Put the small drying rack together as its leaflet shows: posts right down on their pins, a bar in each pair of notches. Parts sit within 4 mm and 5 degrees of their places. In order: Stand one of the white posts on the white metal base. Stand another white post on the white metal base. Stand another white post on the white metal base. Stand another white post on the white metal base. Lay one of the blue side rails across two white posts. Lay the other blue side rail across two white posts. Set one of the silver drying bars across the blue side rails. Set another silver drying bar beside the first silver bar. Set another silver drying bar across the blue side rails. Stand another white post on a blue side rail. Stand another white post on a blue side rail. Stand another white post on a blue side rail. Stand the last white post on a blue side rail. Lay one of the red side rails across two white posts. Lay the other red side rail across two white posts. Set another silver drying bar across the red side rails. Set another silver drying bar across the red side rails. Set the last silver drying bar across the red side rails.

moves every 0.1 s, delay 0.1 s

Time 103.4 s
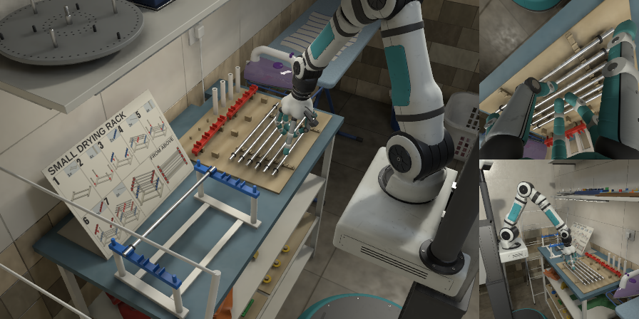C541 R538740557485599507414484548019t500482647i609465633m511514646r490514647l387463629e576598497

R515515514
R508508506
R503502501501500500500
hold
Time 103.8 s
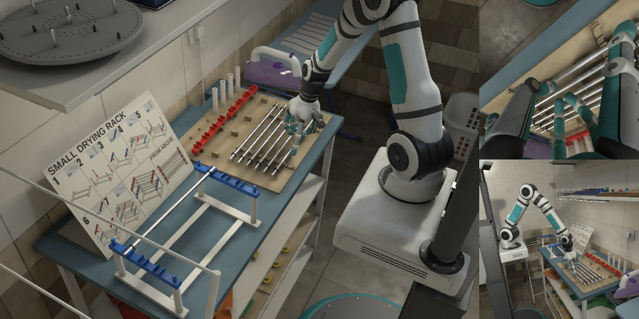C541 R542744561485599508414483548019t500482647i609465633m511514646r490514647l387463629e577601501

hold
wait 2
R500499499
R500499498
hold
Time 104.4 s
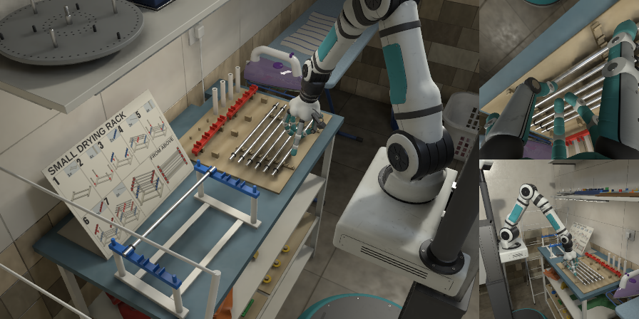C541 R542744561485599508414483548019t500482647i609465633m511514646r490514647l387463629e577601501

hold
hold
R500506501
R501514502501500500500
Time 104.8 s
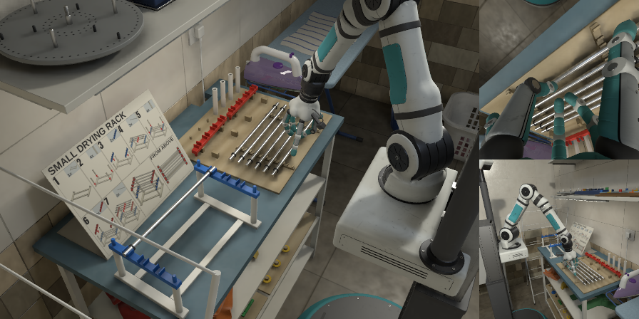C541 R542746561485599508414483548019t500482647i609465633m511514646r490514647l387463629e576601502

R501518501
R501517500
R501514499
R501510499t500502500m499499500r501499500
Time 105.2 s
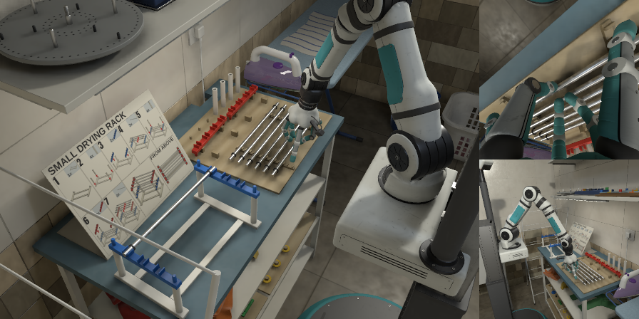C541 R542753561485599509414483548019t500482647i609465633m511514646r490514647l387463629e574605506

R501506499t500505500m497497500r503496500
hold
Rt500505500m497497500r503496500
Rt500501500m497496500r501499500
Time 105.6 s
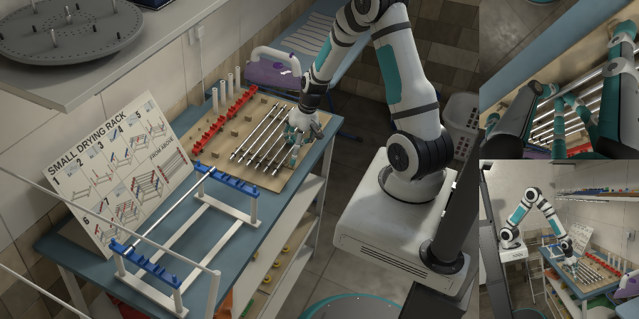C541 R542755561485598509414483548012t500486647i609465633m508512646r492512647l387463629e574606507

Rt500500499
R500500499t500505497m499497498r503495497l501500501
Rt500513493i501500499m495493494r507490493l505502504
Rt500520489i498501502m492488491r510486490l506502505
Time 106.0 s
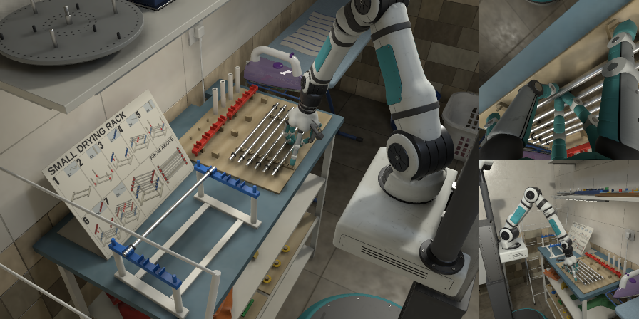C541 R542755561485598509414483548010t500487646i609465633m507511646r493511647l388464630e573606507

R501498499t500520488i495502504m491487490r510485489l506502505
R501492499i495502504l506502505
R500485498t500518488i495501504m492486490l506502505
R495478491i494502504l506502504
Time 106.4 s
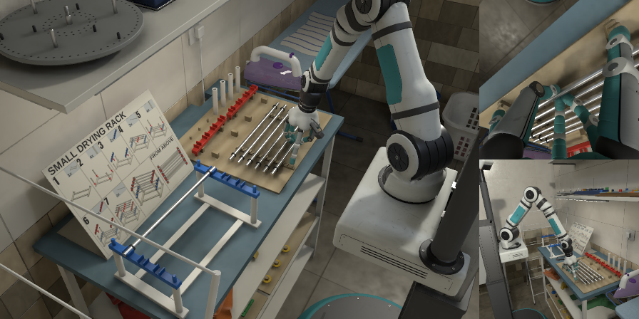C541 R542752561485598509414483548008t500489646i603467637m506511646r494511646l396466636e574604505

R488472483499500500500l506502504
R481468475498501499500i497501502l506502504
R477467468i496501502r508484489l507502504
R475468465498500499500i496501502l507502504
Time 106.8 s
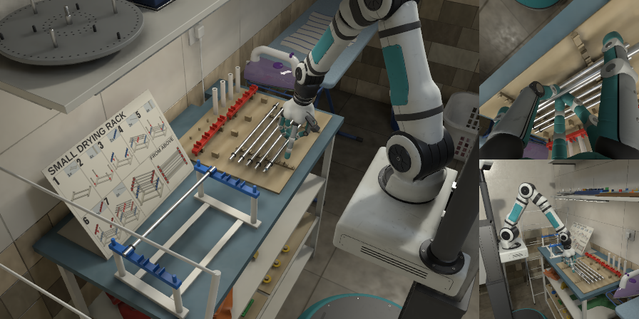C541 R534739551486599508414484549008t500489646i598468641m507511646r494511646l403468641e575597492

R475469464497500499500l507502504
R475469465i496501502l506502503
R474470464498501499500i496501502
R473471464497501499500
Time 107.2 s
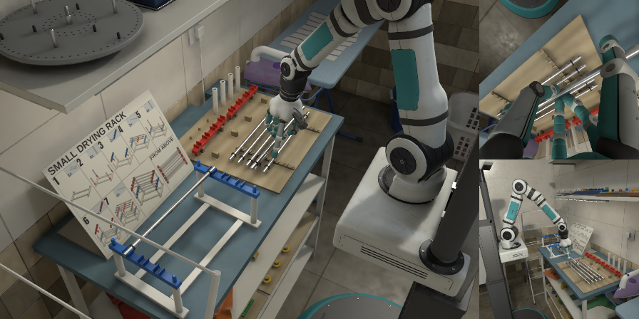C541 R522726535488599505414487550008t500489646i593470643m506510646r494510646l410471645e577591478

R473472464i497501501
R473473463498501499500
R473474462498501499500i498501501
R472476462498500499500
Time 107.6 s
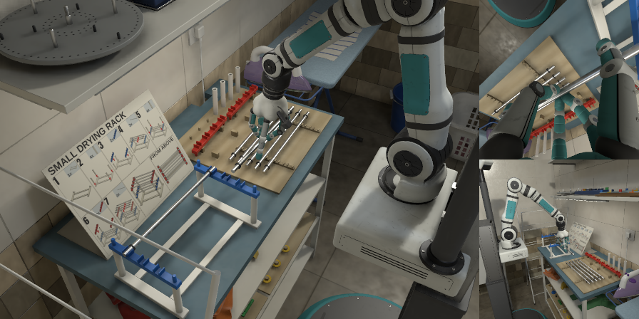C541 R510714518490599503415490552008t500489646i590471645m506510646r494510646l411471645e580588469

R472477462498500499500
R471479461498501499500
R471482460498501499500
R470487459498501499500
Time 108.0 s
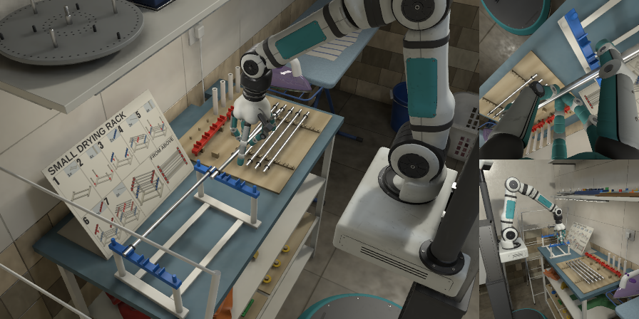C541 R497705501492600502415493553008t500489646i589471645m506510646r494510646l411471645e580588464

R469492459498501499500
R469498458499500498500
R470503458499500498500
R470509459499501499500
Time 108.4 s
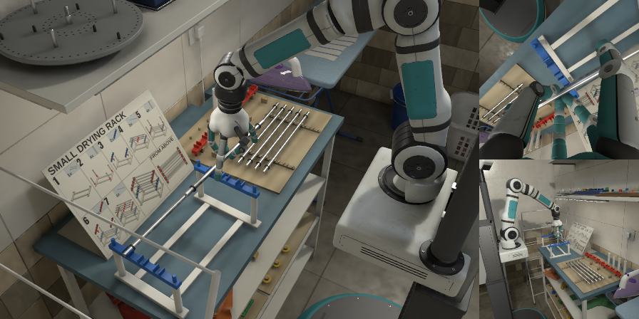C541 R483704482496600501416496554008t500489646i589471645m506510646r494510646l411471645e571590462

R471513460499501499500
R472517460499500499500
R472519461499500499500
R474520464499501499500
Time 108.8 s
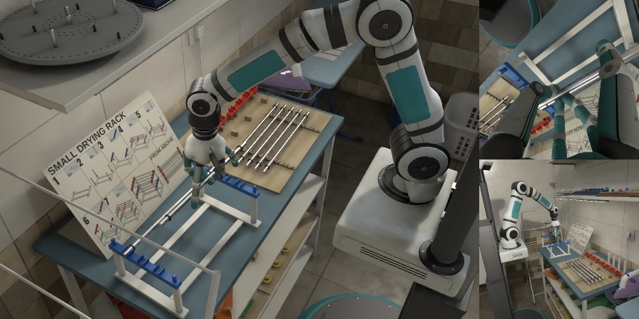C541 R470711465498600501416498554008t500489646i589471645m506510646r494510646l411471645e557595459

R477520468499501499500m493486490r507484490
R483517475
R489514483499500500500
R495507492
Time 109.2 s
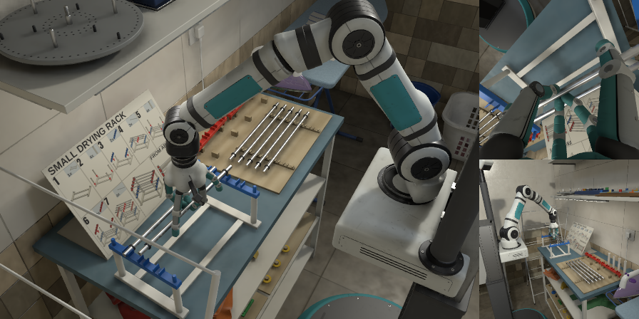C541 R461720453500600500417500555008t500488646i589471645m506510645r493510646l411471645e547601455

hold
R501499501
hold
hold
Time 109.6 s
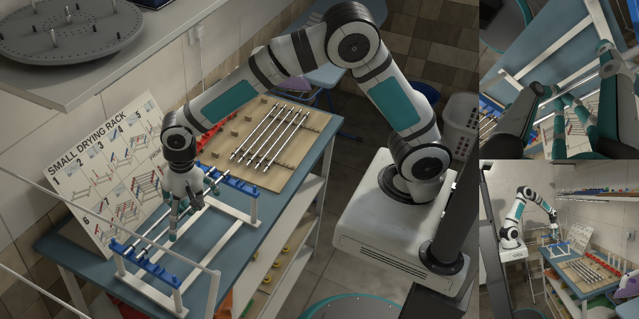C541 R461720452500600499417500555008t500488646i589471645m506510645r493510646l411471645e546602455

hold
R502498501
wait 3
R502501503
R502503504501500499500
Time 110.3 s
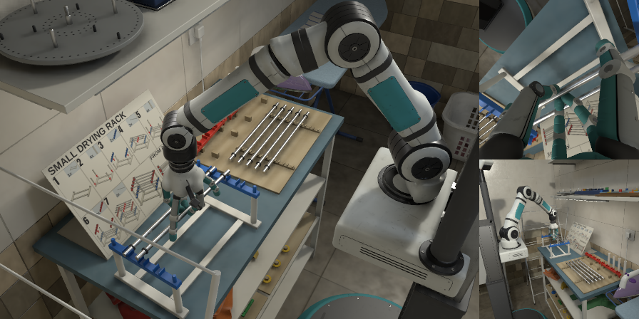C541 R461720453500600499417500555008t500488646i589471645m506510645r493510646l411471645e546602455

R502504503
R501505500
R502507500
R502507500
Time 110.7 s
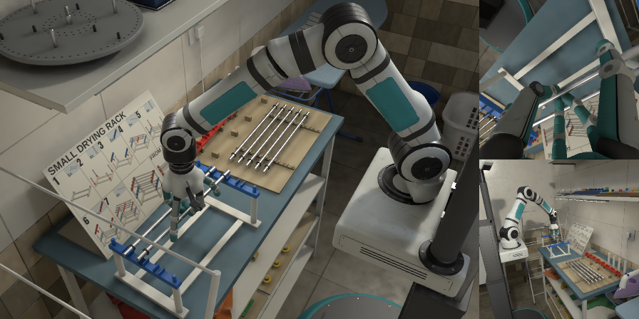C541 R461723453501600500417501555008t500488646i589471645m506510645r493510646l411471645e545603455

R501507501
R501506501
hold
R502501500
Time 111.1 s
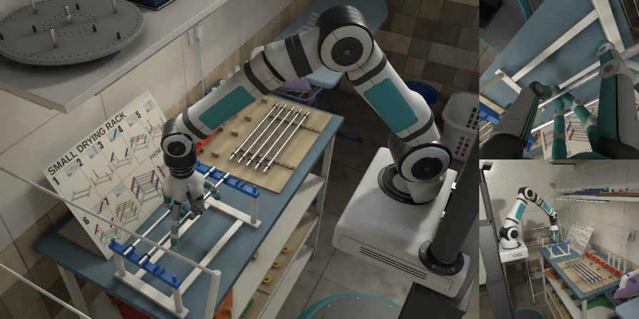C541 R461726454501600500417501555008t500488646i589471645m506510645r493510646l411471645e544604455

hold
Rm494485491r506483490
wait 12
Rt500517489m494486491r507485491
R502499500t500509495m497493496r503492496
Rt500500499m500500501r499500500
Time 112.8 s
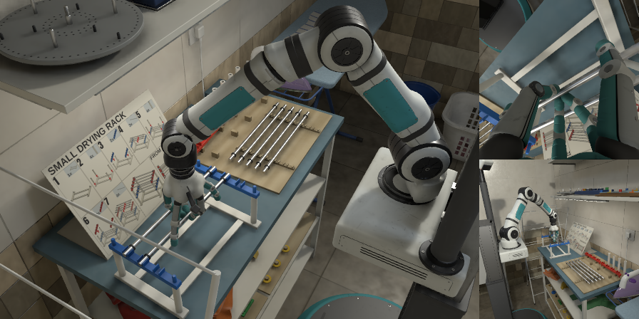C541 R461726454501600500417500555008t500488646i589471645m507510646r493510646l411471645e544604455

Rt500499500m500501500
Rm501501500r499501500
Rt500500499
R501499501t500499499m501501499r499501499
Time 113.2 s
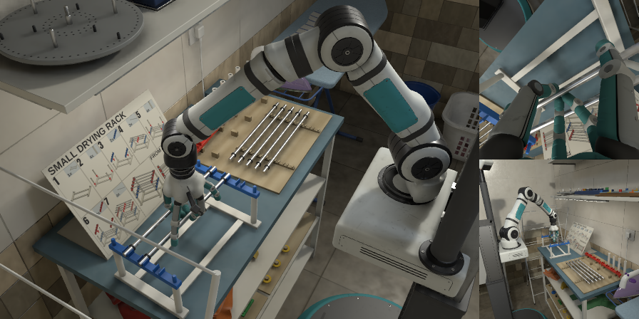C541 R461726453501600500417501555012t500486647i589471645m507512646r492512647l411471645e544604455

Rt500496499m503503499r498503499
R501497500t500496500
R502491500i502499499m502502500l498500499
R503485503500500501500t500499501i512496493m501501501r499501501l488496494
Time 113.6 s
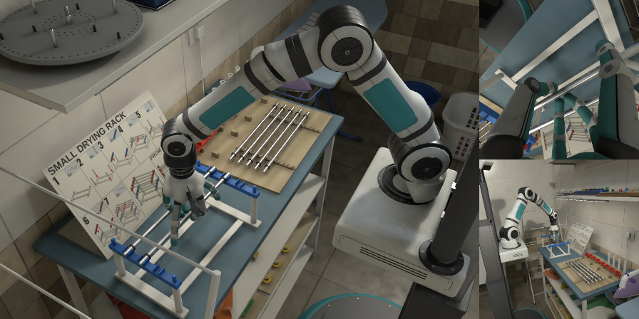C541 R461725453501600500417501555019t500482646i589471645m510514645r490514646l411471645e544603455

R511485516i515495491l487496492
R520487530499499501500i515495490l487496492
R525490539499499502500i512496491r499500500l488496491
R527492543499500502500i510497492l490497492
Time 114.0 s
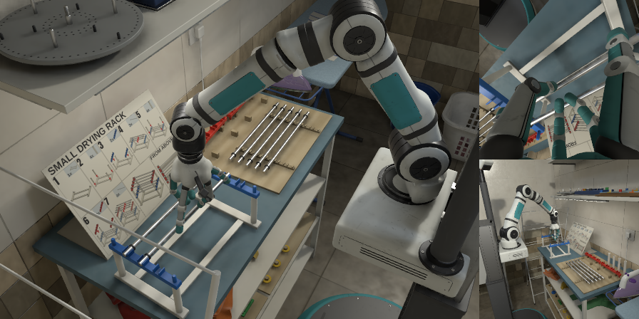C541 R468719465499600499416499555020t500482647i605466635m510515646r490515647l396466636e552598459

R528495544500499502500l492497493
R529496544500499502500
R529497544500499502500
R529499544500499502500m501500501
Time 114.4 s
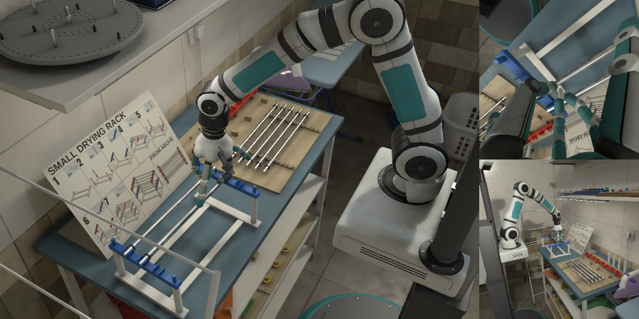C541 R480718484495600498416497553020t500482647i612464630m510515646r489515647l388464630e562594465

R529501544l499500499
R530502543501500501500
R530504543501499502500
R530505543502499502500
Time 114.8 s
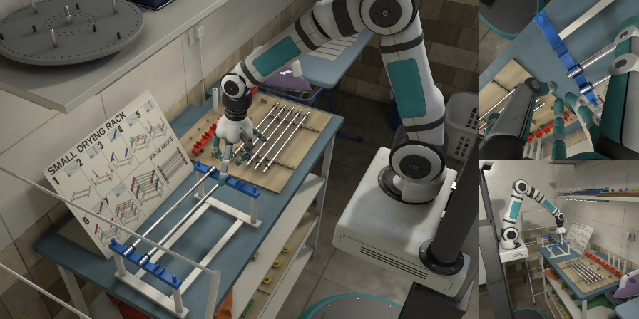C541 R492719503492600498415494552021t500482647i612464630m511515647r489515647l388464629e568592470

R530507542
R530509541502500501500
R530511542502499502500
R529511542502499502500
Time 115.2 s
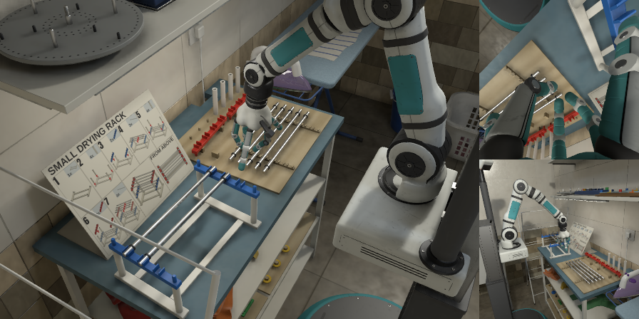C541 R505723522490599500415491551021t500482647i612464630m511515647r489515647l388464629e571592476

R530512541502499501500
R530514540503500501500
R529516540503500501500
R528517539503499501500
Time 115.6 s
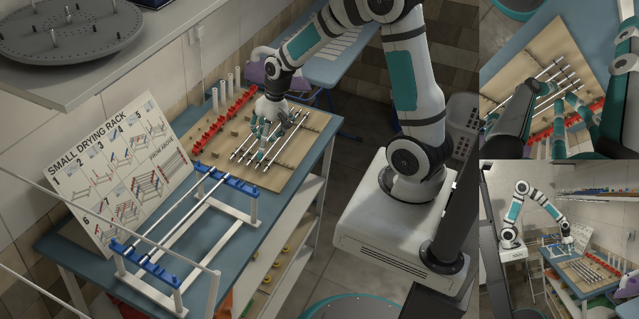C541 R518730540487599503414488550021t500482647i612464630m511515647r489515647l387464629e572594485

R528518539503499501500
R528518539503500501500
R527519536503500501500
R524519532
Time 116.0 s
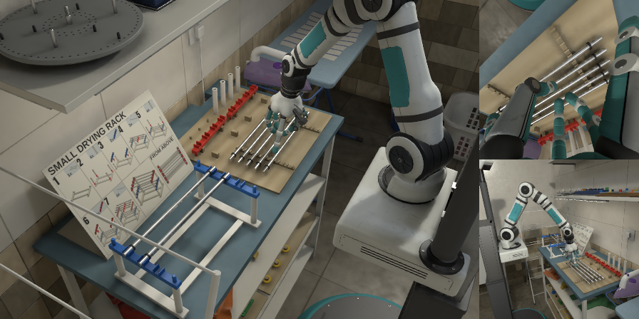C541 R529738557486599506414484549021t500482647i612464630m511515647r489515647l387464629e573599496

R518517524502500501500
R512514516
R507508507
hold
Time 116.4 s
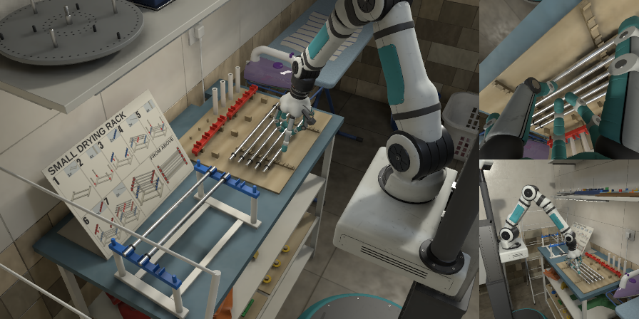C541 R535745565485599507414483548021t500482647i612464630m511515647r489515647l387464629e574603503

hold
hold
R500499499
hold
R500499499
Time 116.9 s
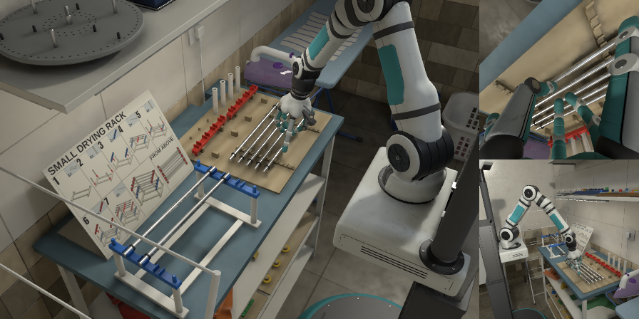C541 R535744565485599508414483548021t500482647i612464630m511515647r489515647l387464629e573603503

R500499498
hold
hold
hold
R501507500501499500500
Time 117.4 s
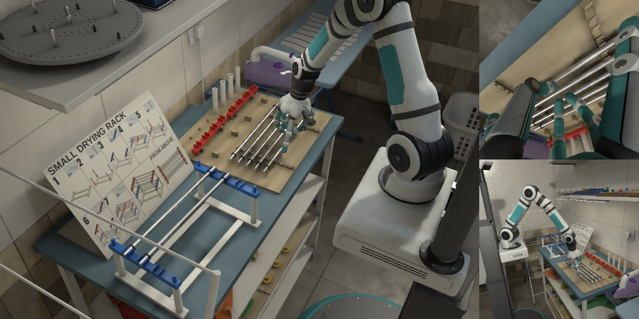C541 R535744564485599508414483548021t500482647i612464630m511515647r489515647l387464629e573603503

R502515501
R502517500
R501516500
R501514499
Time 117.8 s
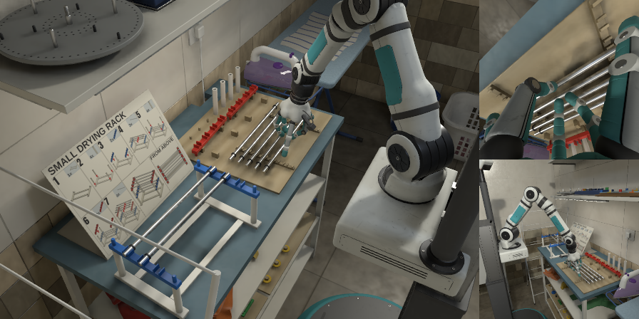C541 R535751565485599508414483547021t500482647i612464630m511515647r489515647l387464629e571607507

R501511499t500502500m498498500r501499500
R501506500t500505500m496495500r503496500
R500502499t500505500
R500500499t500505500m496495499r503496500
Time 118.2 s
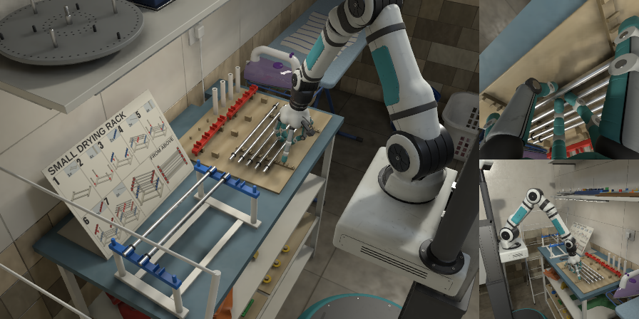C541 R535755565485598508414483547015t500485647i612464630m509513647r490513647l387464629e570609509

Rt500501500m499498499r503496500
Rt500502499m499498499r501499499
Rt500509495i498500501m495493496r504494496l501500502
Rt500516490i495502505m491488492r507489492l503501503
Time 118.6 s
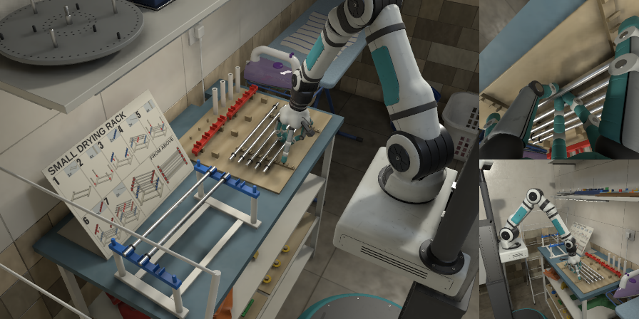C541 R535755565485598508414483548012t500486647i612464630m508511647r492511647l387464629e570609509

Rt500520486i494502505m489484488r510486489l506502505
R501498500t500519488i494502505l506502505
R501492500i493502506m491484489r509486490l506502505
R500485498i495501504l506502505
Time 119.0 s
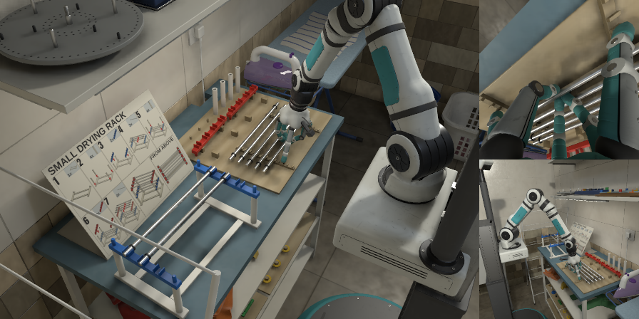C541 R535755565485598508414483548008t500488646i604467637m506510647r493510646l393465634e571608508

R496478490l506502504
R491472481499500499500l506502504
R486469472i499501501l506502504
R483468465498501499500l507502504
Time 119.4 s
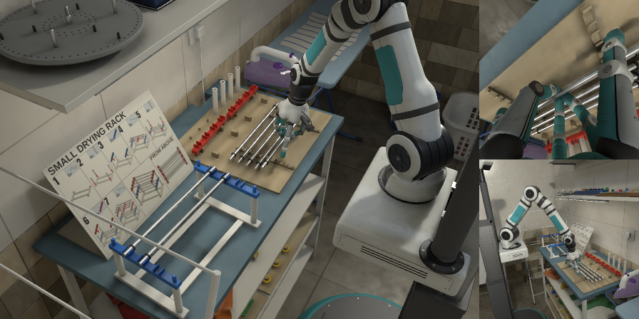C541 R532745559486599508414484548008t500488646i601467639m506510647r493510646l400467639e572601498

R481468462
R480469461498501499500r508486490l507502504
R480470461497501499500
R480470461i499500500m492484489r507486491l505502503
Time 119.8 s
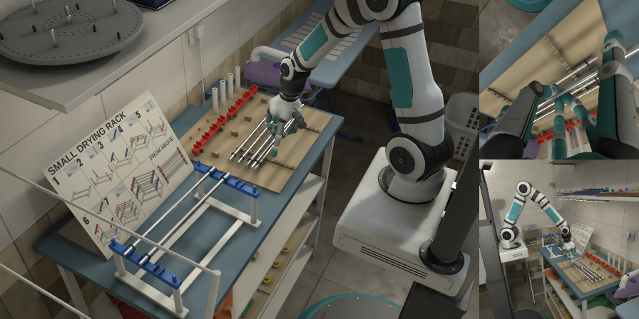C541 R523731543487599506414486550008t500488646i600468640m506510647r493510646l407470643e575593483

R480472460498500499500
R480473460497500499500
R479474460497501499500t500519488i496501502
R479475459498501499500i494502503
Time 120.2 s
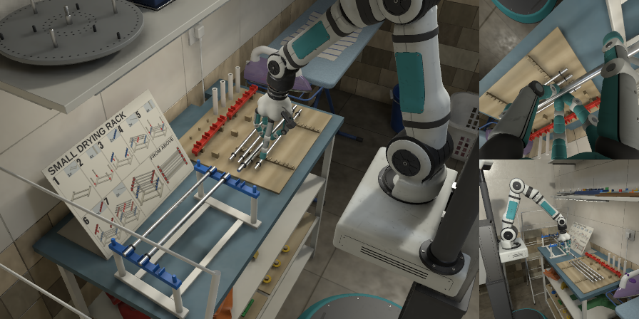C541 R514719525489599503415489551008t500488646i599468640m506510646r493510646l410471645e579589471

R478476458498501499500
R478477457498501499500i495501503
R477479457499500498500i495501502
R477483456499500498500
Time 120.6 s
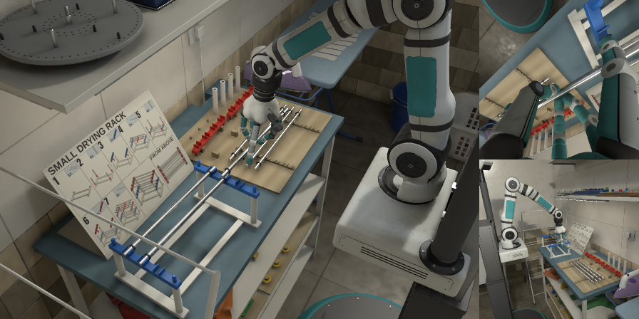C541 R504709506491600502415491552008t500488646i593470644m506510646r493510646l411471645e582587464

R476487455498501499500
R476492455498501499500
R475498455498501498500
R475503454
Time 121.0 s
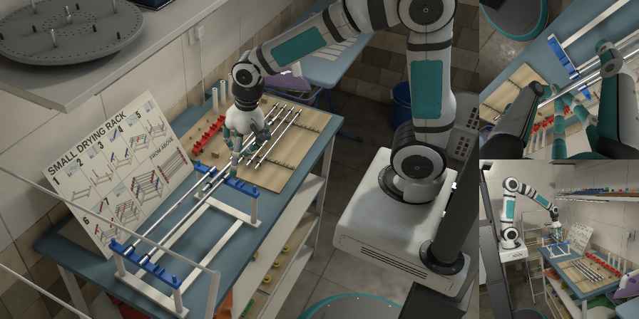C541 R493704486494600501416494553008t500488646i589471645m506510646r493510646l411471645e579588461

R475508454499500499500
R476513455499500498500
R477517457499501498500m493484490r506486491
R478519458499501499500
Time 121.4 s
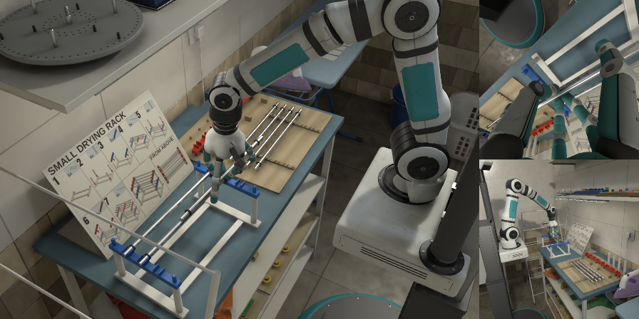C541 R482709466498600501416498554008t500488646i589471645m506510646r493510646l411471645e567591458

R479519460499501499500
R481519464
R486517472499500499500
R491514481
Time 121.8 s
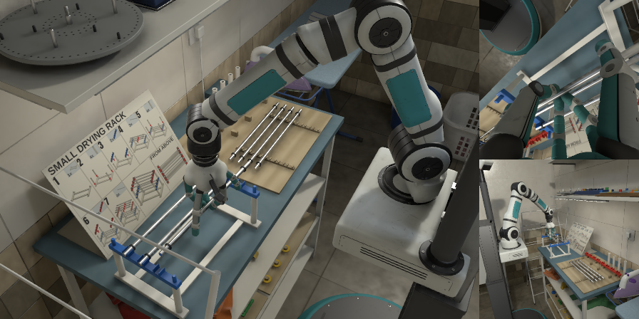C541 R472717449500600501417499555008t500488646i589471645m506510647r493510646l411471645e555596453

R496507491
R500502498499500501500
hold
hold
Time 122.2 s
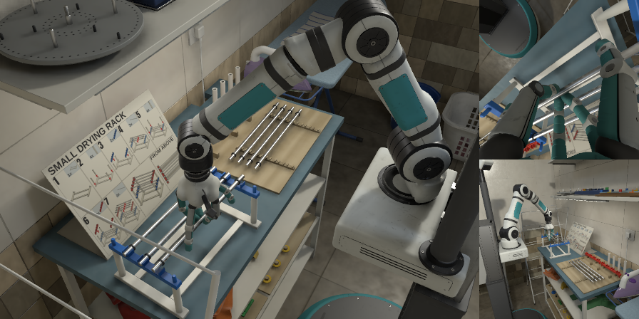C541 R471720446500600500417500555008t500488646i589471645m506510647r493510646l411471645e553598452

Rm494483490
hold
R502498501
R503498502
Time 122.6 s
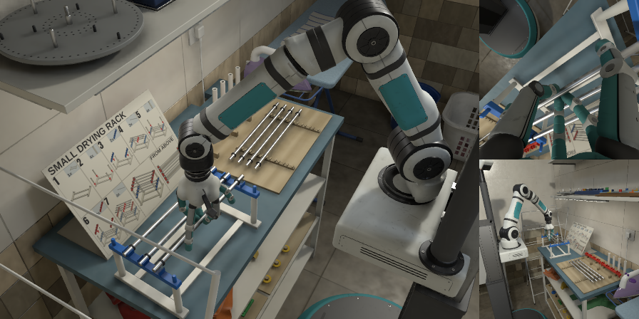C541 R470720446500600500417500555008t500487646i589471645m507509647r493510646l411471645e553598452

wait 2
R501499500
hold
R501500501
R501502502
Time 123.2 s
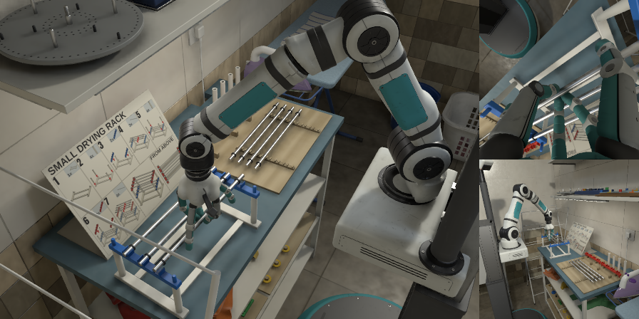C541 R471720446500600500417500555008t500487646i589471645m507509647r493510646l411471645e553598453

R501504503499501500500
R501504502m494483489r505485491
R501505501
R502507500
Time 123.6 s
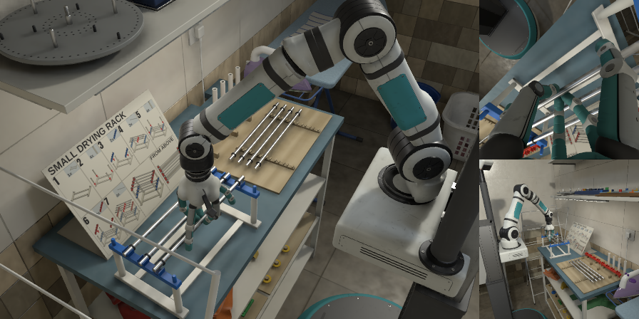C541 R470723447500600499417501556008t500487646i589471645m507509647r493509646l411471645e552598453

R502508500
R501507500
R501504500
hold
